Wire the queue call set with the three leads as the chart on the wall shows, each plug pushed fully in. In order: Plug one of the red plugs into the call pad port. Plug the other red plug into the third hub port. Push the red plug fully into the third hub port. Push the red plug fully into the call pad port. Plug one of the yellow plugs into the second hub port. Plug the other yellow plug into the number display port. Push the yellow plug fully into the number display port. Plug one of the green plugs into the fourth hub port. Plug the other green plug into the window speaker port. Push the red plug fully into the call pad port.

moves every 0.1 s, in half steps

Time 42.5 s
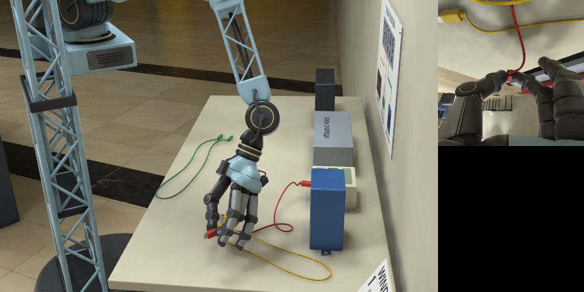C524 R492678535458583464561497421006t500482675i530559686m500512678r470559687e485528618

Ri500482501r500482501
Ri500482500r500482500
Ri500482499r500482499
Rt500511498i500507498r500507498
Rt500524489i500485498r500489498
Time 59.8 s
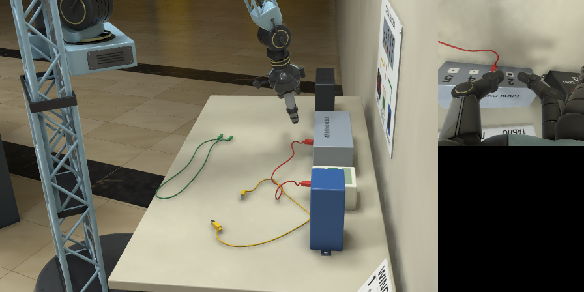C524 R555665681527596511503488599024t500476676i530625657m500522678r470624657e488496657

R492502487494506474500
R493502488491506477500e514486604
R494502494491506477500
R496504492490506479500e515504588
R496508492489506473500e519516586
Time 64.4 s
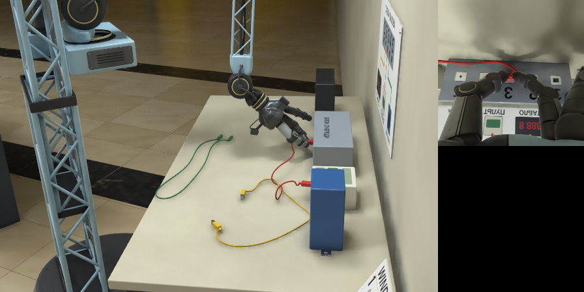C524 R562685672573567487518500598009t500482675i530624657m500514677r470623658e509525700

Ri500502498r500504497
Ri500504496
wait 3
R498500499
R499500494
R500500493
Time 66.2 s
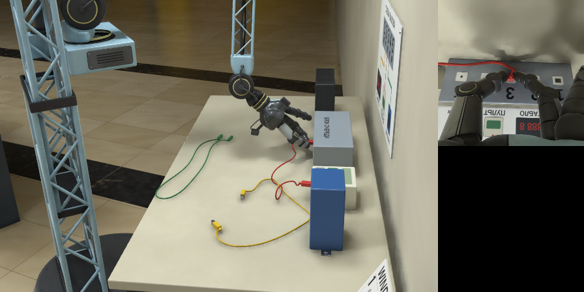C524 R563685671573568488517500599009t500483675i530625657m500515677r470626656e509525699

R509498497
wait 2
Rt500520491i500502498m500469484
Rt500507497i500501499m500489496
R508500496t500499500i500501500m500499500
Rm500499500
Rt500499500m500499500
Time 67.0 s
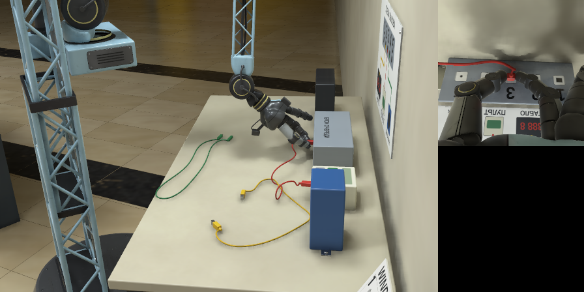C524 R563685671573567487517500598013t500481675i530624657m500517678r470626656e509525699

Rt500499500m500500499
Rt500497500m500502499
Rt500494500m500505499
Rm500506500
Rt500497500m500504500r500499501
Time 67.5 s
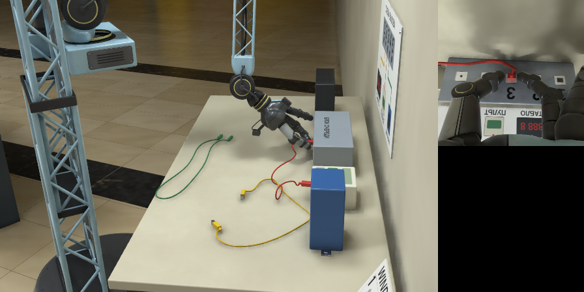C524 R564685670573567487518500598024t500476675i530625657m500523678r470626656e509526699

hold
Re499498494
R497498501m500500501
R494498501
hold
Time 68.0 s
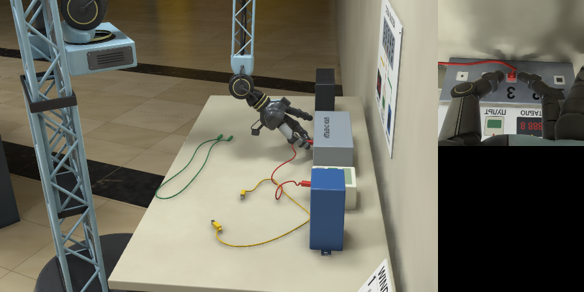C524 R563685671573567487518500598025t500475675i530625657m500524678r470625657e509525699

R496494502
R494488501
R492476502
R489468502
R479460503
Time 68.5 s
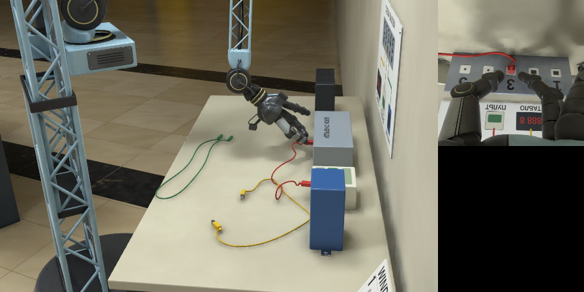C524 R560679671573567487518500598025t500475675i530625657m500523678r470625657e507521699

R472454505
R472460505
R481470504e485470497
R492484502
hold
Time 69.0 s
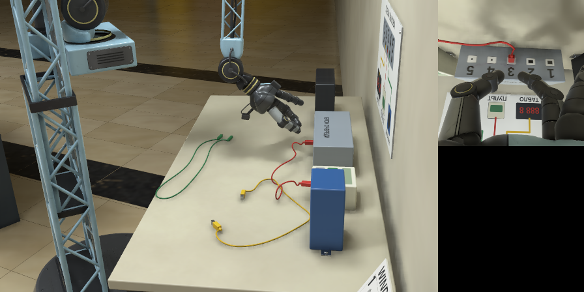C524 R555671672573567487518500598025t500475675i530625657m500523678r470625657e503511700

hold
hold
R497482486m500499500
R494464469t500502500i500499500m500495499r500499501
R491452446t500500501i500500499m500499500r500499500
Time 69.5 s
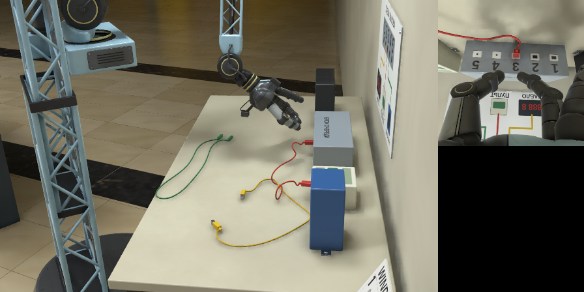C524 R554666668573567487518500598022t500476675i530623659m500521678r470624657e501508697

R487452426r500500499
R486470411i500505496m500501500r500501499
R485492398i500505496e493496413
R482506394e498510407
R482508391
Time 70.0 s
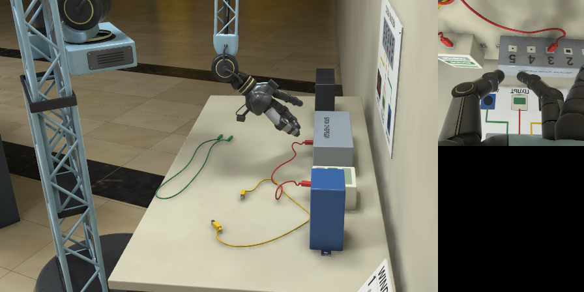C524 R550662641573567487518500598023t500475676i530624657m500522678r470625656e497503678

R481508393
R481508393
R482510394
R481516396
R485532405
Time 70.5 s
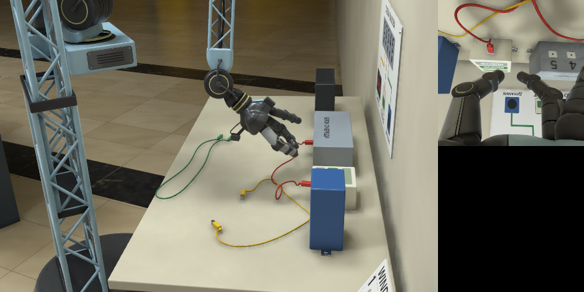C524 R545665612573567487518500598023t500475676i530625657m500522678r470625657e495508656

R486548418e503556425
R488550439e506552441
R492538458
R496520481
R499506494
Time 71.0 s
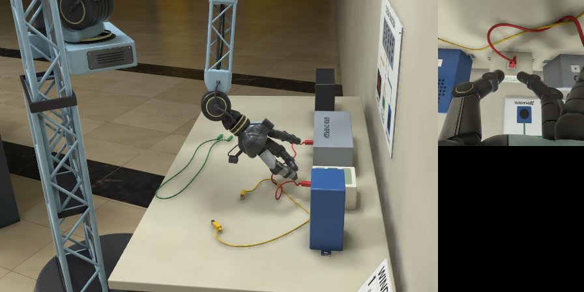C524 R543675600573567487517500598023t500475676i530625657m500522678r470625657e496519643

hold
hold
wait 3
R501498503
hold
hold
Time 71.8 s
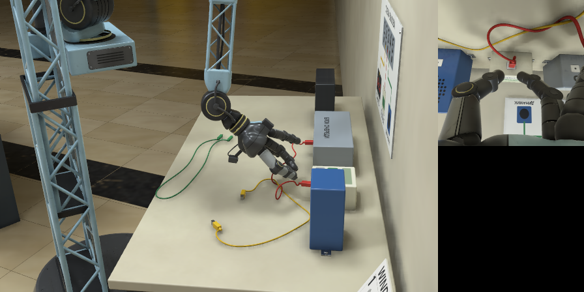C524 R543675600573567487518500598023t500475676i530625657m500522678r470625657e496519643

hold
R513508499
R524516500
R528524502
R525528502
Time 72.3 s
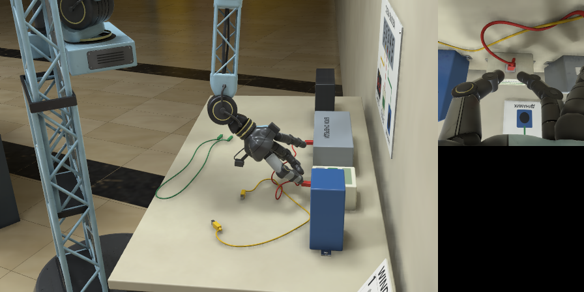C524 R548679600573567487518500598023t500475676i530625657m500522678r470625657e498522644

R515530503
R506526502
R500520500
R498514499
R500508500
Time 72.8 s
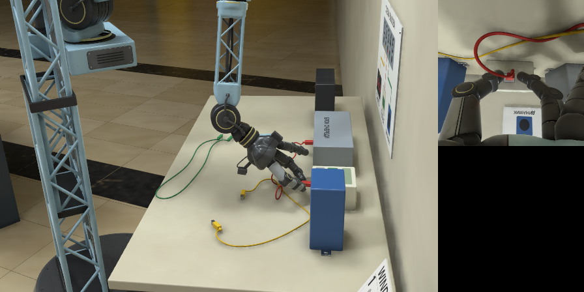C524 R549685600573567487518500598023t500475676i530625657m500522678r470625657e501528643

hold
hold
hold
Rt500505500m500496500
Rt500506500m500495500
Rt500506500m500495500
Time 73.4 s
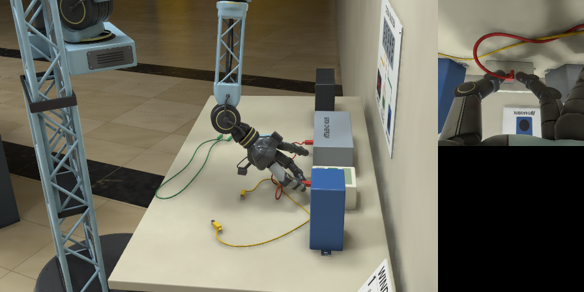C524 R549685600573567487518500598016t500479676i530625657m500518678r470625657e501529643

Rt500506500m500495500
Rt500501500m500495500
Rt500506497i500499501m500491496r500499501
Rt500517492i500496503m500476488r500494505
Rt500526487i500492506m500463479r500493506
Rt500528486i500493506m500461477r500492506
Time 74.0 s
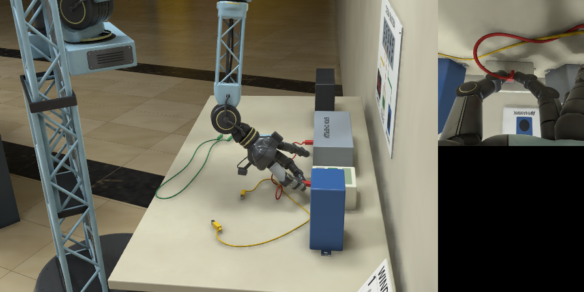C524 R549685600573567487518500598010t500482676i530620661m500515677r470620660e501529643

Ri500492506m500461477r500492506
Ri500492506r500492506
Ri500492506r500492505
Ri500492505r500492505
Ri500513490r500514490
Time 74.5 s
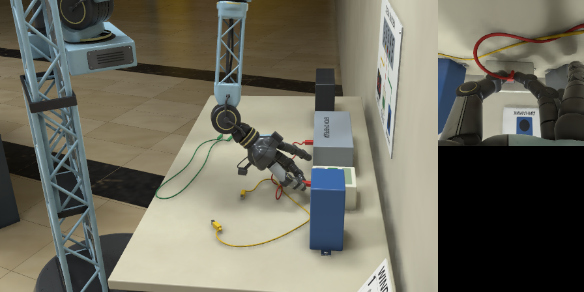C524 R549685600573567487518500598009t500483675i530609669m500515677r470608669e501529643

Ri500513490r500514490
Ri500513490r500514489
Ri500506494r500507494
hold
Ri500506495
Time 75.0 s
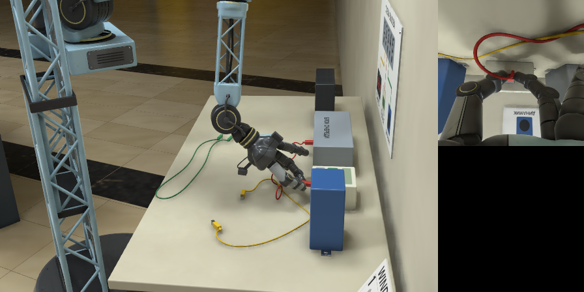C524 R549685600573567487518500598009t500483675i530622660m500515677r470626656e501529643

hold
hold
hold
hold
R498498499
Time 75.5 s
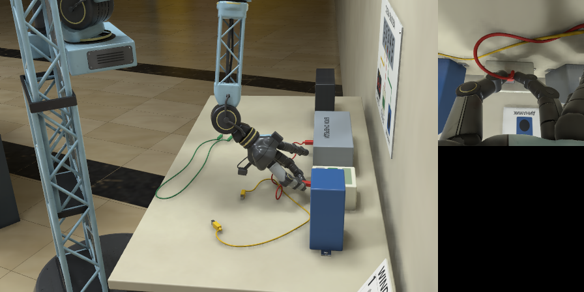C524 R549685600573567487518500598009t500483675i530627654m500515677r470626655e501529643

R499498497
R501498496
R502498494
R504498493
R508498496
